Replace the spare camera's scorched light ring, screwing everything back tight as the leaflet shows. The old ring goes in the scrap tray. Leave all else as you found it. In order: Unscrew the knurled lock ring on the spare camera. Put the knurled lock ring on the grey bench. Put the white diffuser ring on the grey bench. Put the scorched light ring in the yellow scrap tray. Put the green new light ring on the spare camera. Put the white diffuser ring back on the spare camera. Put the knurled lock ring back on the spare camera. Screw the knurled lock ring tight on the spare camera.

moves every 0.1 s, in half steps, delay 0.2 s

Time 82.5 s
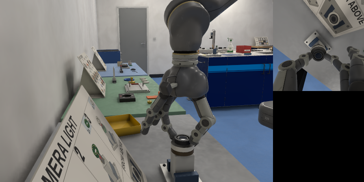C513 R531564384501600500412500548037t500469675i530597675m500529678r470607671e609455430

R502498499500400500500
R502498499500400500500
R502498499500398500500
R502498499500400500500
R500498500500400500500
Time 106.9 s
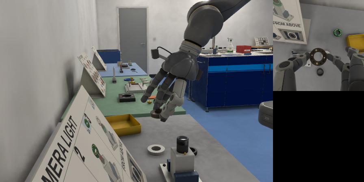C513 R517556415457590494484500599052t500460676i530595677m500536678r470605672e631447440

R457520593505510496500
R457522593503510497500e450514509
R455526592503512497500
R457526593503512497500
R458528589503510497500
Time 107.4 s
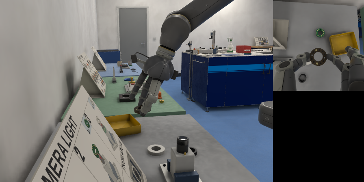C513 R505562442461592500494497600052t500460676i530595677m500536678r470605672e617451441

R458532589505510496500
R458538586505510496500
R462542581503510497500
R471542565502510499500
R483536539503506500500
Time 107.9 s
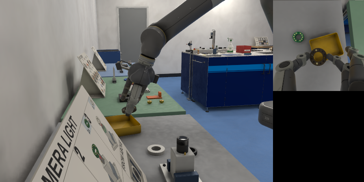C513 R493572467465594507503494600052t500460676i530595677m500536678r470605672e599459445

R492522515503502500500
R497508503
hold
hold
hold
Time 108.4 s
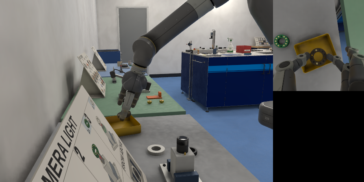C513 R490578475467594509507493599052t500460676i530595677m500536678r470605672e594462446

hold
R500506500
R497514500
R496524501
R496530501
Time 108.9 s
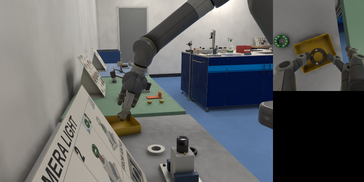C513 R490579474466594509507493599052t500460676i530595677m500536678r470605672e593462446

R498534501
R500534500
R501526502
R501516502
R500506500
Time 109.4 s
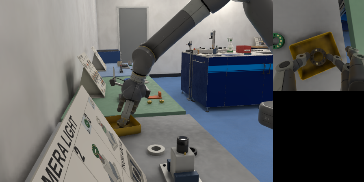C513 R489588474467594509507493599052t500460676i530595677m500536678r470605672e589466447

hold
hold
Rt500505499m500492498r500501499
Rt500499500m500499500r500501500
Rt500498500m500501500r500501500
Rt500497500m500502500
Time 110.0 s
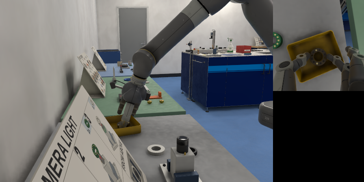C513 R489589475466594509507493600054t500460676i530595677m500537678r470604673e589466447

Rt500496500m500503500
Rt500492500i500509496m500507500r500505496
Rt500491501i500517491r500512491
Rt500491501i500517490r500510493
Rt500492501i500513491r500516487
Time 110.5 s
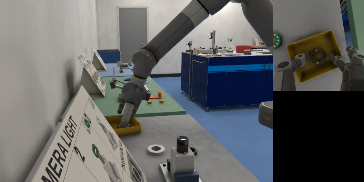C513 R489589475466594509507493599065t500455675i530604673m500544678r470606671e589466447

Rt500493500i500511492r500513490
Ri500511491r500509493
Ri500508493
R500494497t500498500r500505495
R500482497i500505496
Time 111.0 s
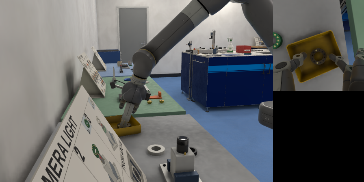C513 R489589475466594509507493600073t500449676i530621660m500545678r470621661e589466447

R500466500t500503500r500504496
R501454502t500504500i500503497r500503497
R495454488502494496500t500504500r500503497
R484460463502482487500
R477472443503474482500r500503497
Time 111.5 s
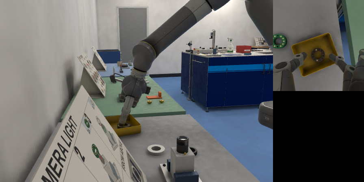C513 R489580474467594509505493600071t500451676i530624657m500546678r470619662e593463446

R472484434504470480500r500506495
R471492433504470480500
R470498428503470482500r500505496
R470502428500468482500r500503497
R471506430500468482500
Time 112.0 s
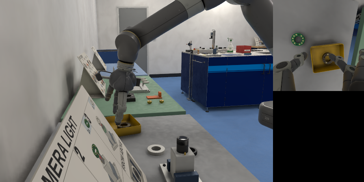C513 R481575456482598505476491597071t500452676i530624657m500546678r470623658e584469442

R472514431498470483500
R474520433497470484500
R478522447497476487500
R488522471498484491500
R495516488498490494500
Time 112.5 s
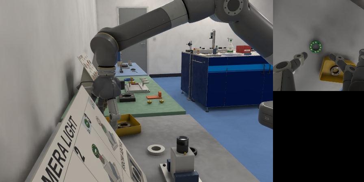C513 R474579438498600501449498586070t500452676i530624657m500546678r470625657e572484438

hold
R500502500
hold
hold
R500514500
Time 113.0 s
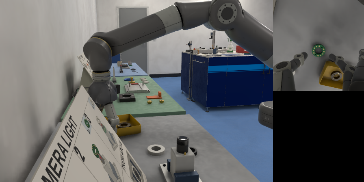C513 R474581436500600500445500584070t500452676i530624657m500546678r470625657e569487438

R500528500
R498540501e492512507
R498542501e492512507
R500530500e494508502
R500516500
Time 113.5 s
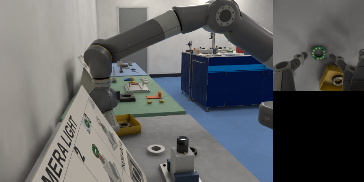C513 R474589436500600500445500584070t500452676i530624657m500546678r470625657e567490439

hold
hold
Rt500504500m500496500
Rt500505500m500495500
Rt500505500
R502502499t500505500m500495500
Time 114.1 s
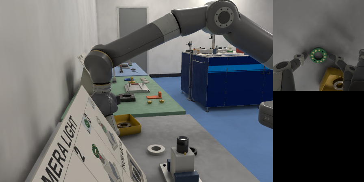C513 R473591436500600500445500584066t500454676i530624657m500544678r470625657e567490439

Rt500505500m500495500
Rt500505500m500495500
Rt500505500m500495500
Rt500505500m500495500
Rt500502500m500497500
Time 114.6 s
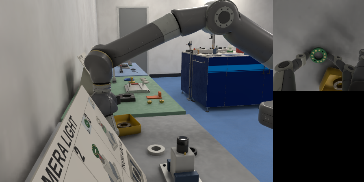C513 R474591436500600500445500584055t500460676i530624657m500538678r470625657e567490439

Rt500507499i500496504m500489498r500495504
Rt500512497i500493506m500481495r500493506
Rt500514497i500493506m500479495r500493506
R500500500t500515497i500492506m500479495r500492506
R501490502501500502500i500492506r500492506
R501476502500502503500i500492506r500492505
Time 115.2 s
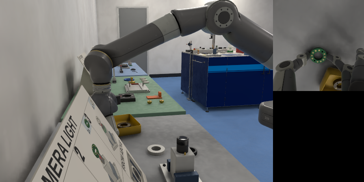C513 R474591436500600499445500584051t500461676i530618663m500536678r470618663e567490439

R504460499499510508500i500492505r500492505
R509454495500518516500i500492505r500492505
R517448486500524521500i500493504r500492505
R523446480498526523500i500493504r500492505
R530448477496528522500r500492504
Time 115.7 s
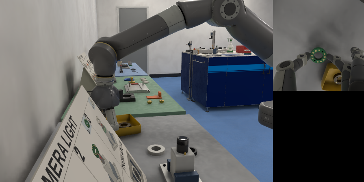C513 R475582435491600500454496589051t500462676i530606671m500536678r470605671e576478437

R536454471494528521500
R541458465493528519500i500497501
R542462463493530517500r500497501
R547464459492530515500
R550466457491530514500i500497501
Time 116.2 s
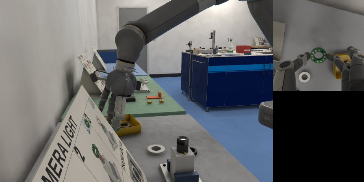C513 R485568426469595500485495599051t500462676i530598675m500536678r470596676e596462432

R553468454488532510500
R553472451487532506500
R555476450487532501500
R555478450488532495500
R552480450488532492500
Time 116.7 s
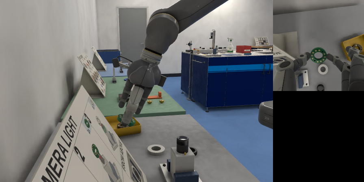C513 R498560414461592500512505599051t500462676i530595676m500536678r470594676e614453429

R550482451488532489500
R550486451490532485500
R547488454491530481500
R546490455493528480500
R544494456493528480500
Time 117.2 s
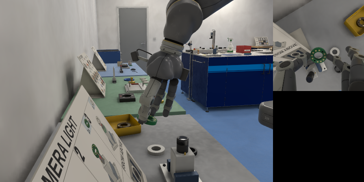C513 R513555401470595501543513589051t500462676i530595676m500536678r470594676e621451426

R544496456493528477500
R543500458495528476500
R540506460496526477500
R535512464497522479500
R522518476498516483500
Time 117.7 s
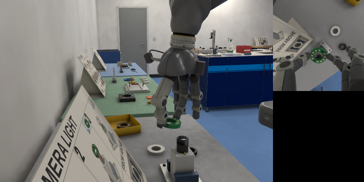C513 R527554388492600501570505571051t500462676i530595676m500536678r470594676e619453422

R508522491499510490500
R502516499
hold
hold
hold
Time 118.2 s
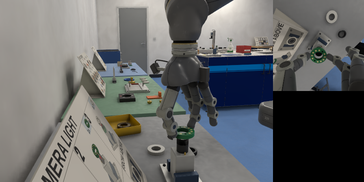C513 R530558384500600500576500565051t500462676i530595676m500536678r470594676e616455418

R500502503
R501508504498498501500
R500512503
R500514500
R500512500
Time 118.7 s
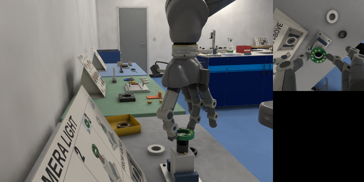C513 R530560385500600499576501565051t500462676i530595676m500536678r470594676e616455419

R500508500
hold
R500502500
hold
hold
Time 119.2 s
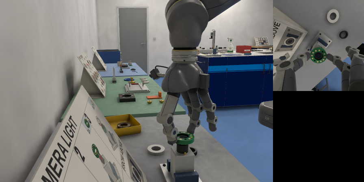C513 R530562385500600500576501565051t500462676i530595676m500536678r470594676e616455418

R500504500
R501510502
R501520502
R500526500
R498524501
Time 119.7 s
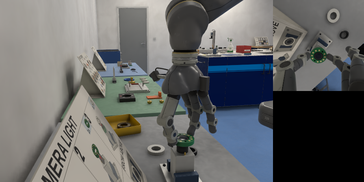C513 R530566385500600500576501565051t500462676i530595676m500536678r470594676e615456418

R501520502
R501514502
R500508500
hold
hold
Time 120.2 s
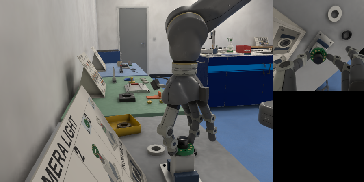C513 R530570385500600500576501565051t500462676i530595676m500536678r470594676e614457416

Rt500511497m500484496
Rt500504499m500494499
Rt500499500m500501500
Rt500498500m500502500
Rt500497500m500503500
Rt500496500m500504500
Rt500492500i500514493m500507500r500514493
Rt500494500i500520489r500520489
Ri500522486r500522486
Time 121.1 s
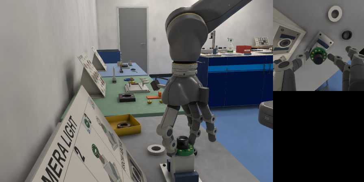C513 R530570385500600500576501565062t500456676i530599675m500542678r470597675e614457416

Ri500514490r500516489
Ri500510492r500511492
Rr500506495
R500496500i500503497
R500484500r500502498
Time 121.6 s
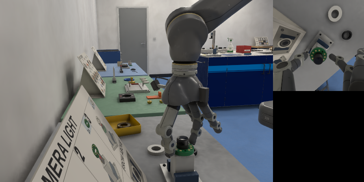C513 R530570385500600500576501565069t500453676i530623659m500546678r470623659e614457416

R498472507500496500500i500502498r500503497
R489470533500486500500i500504496
R480476562502478499500
R473498582500472500500r500504496
R471522589500470500500i500504496
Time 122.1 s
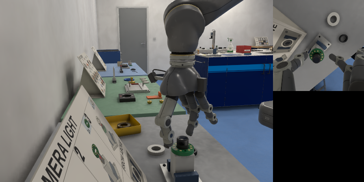C513 R528564392500600500569500572069t500453676i530622659m500546678r470622660e615455420

R471538592500470500500
R472544590500470500500
R474550583500472500500
R477554571500474500500
R485546547501480502500
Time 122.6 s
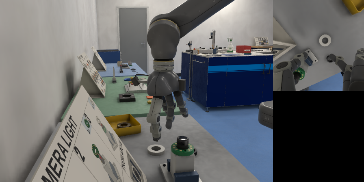C513 R520575419500600499542501591069t500453676i530622659m500546678r470622659e606457426

R493532525501488502500
R498516510501494502500
hold
hold
hold
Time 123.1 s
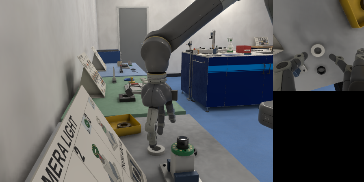C513 R518582424500600500534500594069t500453676i530622659m500546678r470622659e601459427

R497512497e493504504
R496526495
R497538497
R500540497
R499530498
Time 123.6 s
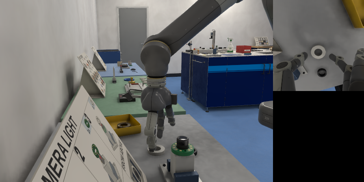C513 R517587423500600500535500594069t500453676i530622659m500546678r470622659e599461427

R500516500
hold
hold
hold
Rt500504500i500503497m500496500r500503497
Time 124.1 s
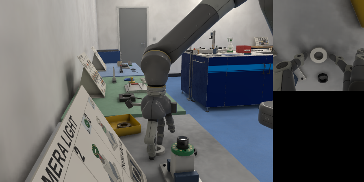C513 R517591423500600500535500594069t500453676i530622659m500546678r470622659e597463426

Rt500505500m500495500
Rt500505500
Rt500505500m500495500r500503497
Rt500505500m500495500
Rt500505500
Rt500505500m500495500
R500502500t500501500m500499500
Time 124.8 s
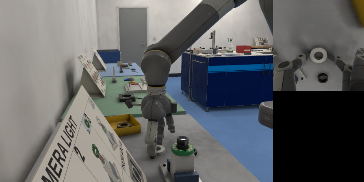C513 R517591423500600500535500594056t500460676i530621660m500539678r470621661e597463426

Rt500505499i500502498m500491499r500502498
Rt500510497i500498502m500483496r500498501
R500500500t500514497i500494505m500478495r500495504
R500488500i500492506m500480495r500494505
R500470497500498500500t500514497i500492506m500479495r500495503
R504444489500490500500i500494504r500497502
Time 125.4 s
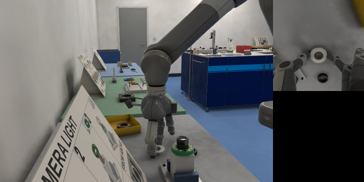C513 R517589423500600500534500594051t500462676i530614666m500537678r470612667e597462427

R507424478500480500500i500494504r500496502
R513414460500476500500i500495503r500494504
R520416443500474500500i500495503r500494504
R523422432502472499500i500496502r500494503
R525428425500474497500i500496502r500498501
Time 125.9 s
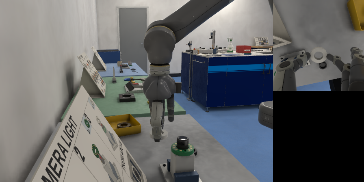C513 R520570414499600500517501599051t500462676i530606671m500537678r470605672e608456428

R527438418500474497500i500496502r500498501
R529448414500474500500i500496502r500497501
R530468410500474500500i500496502r500497501
R527488415499476498500i500496502r500497501
R516514449500484497500i500497501r500496502
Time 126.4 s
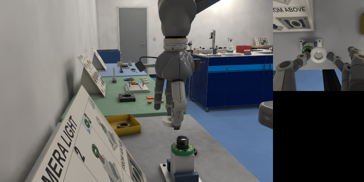C513 R528554391499600500491500600051t500462676i530600674m500537678r470599674e616453426

R507528481499492498500
R502522499i500497501r500496501
R498506501
R500500500500500500500
hold
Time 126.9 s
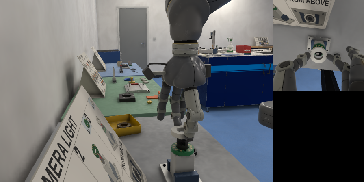C513 R531558384500600500483500599051t500462676i530595676m500537678r470594676e614454424

hold
R501504502
R501508502
R501512502
R501514502
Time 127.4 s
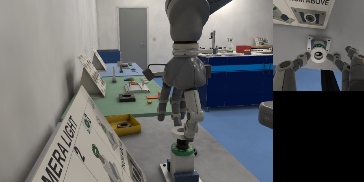C513 R531559384500600500483500599051t500462676i530595676m500537678r470594676e614454423

R500514500
R500510500
hold
R500500500
hold
